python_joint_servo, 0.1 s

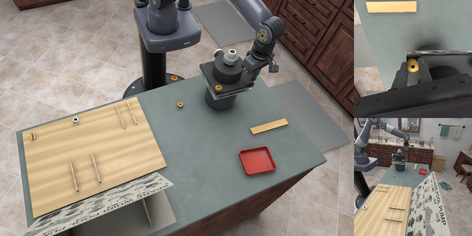R joints -21 46 64 0 70 5, 571 198 1035, 0 0 -100, 28 -96 0, 23. Torso joints 570. Base. Camera 1114 -317 1782, -51 21 -83, 33 94 3
arm.servo_j([-0.369, 0.797, 1.118, -0.001, 1.224, 0.088])
arm.gripper.move(0.023)
torso.move(0.570)
base.move(0.000, 0.000, 0.000)

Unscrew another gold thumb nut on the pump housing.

arm.servo_j([-0.368, 0.795, 1.110, -0.001, 1.235, -0.436])
arm.gripper.move(0.000)
